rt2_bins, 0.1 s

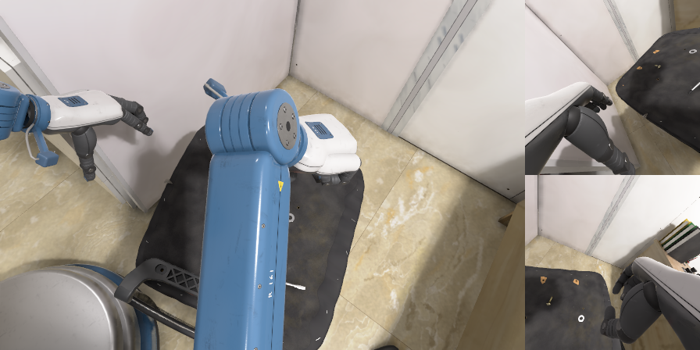R 708 -364 781, 0 0 -100, 94 -34 0, 18, tips 24 39 155, 24 94 157, 9 62 105, -14 57 94, -31 55 85. L 543 26 680, 0 0 -100, -100 0 0, 136, tips 21 16 175, 30 -149 177, 6 -149 178, -18 -150 173, -40 -147 146. Camera 420 -472 1306, 39 28 -88, 61 -79 3

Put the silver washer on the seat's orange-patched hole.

0 128 128 125 128 128 128 221 128 128 128 128 128 128 128 128 128 128 128 128 128 128 128 128 128 125 128 128 128 0 128 128 128 128 128 128 128 128 128 128 128 128 128 128 128
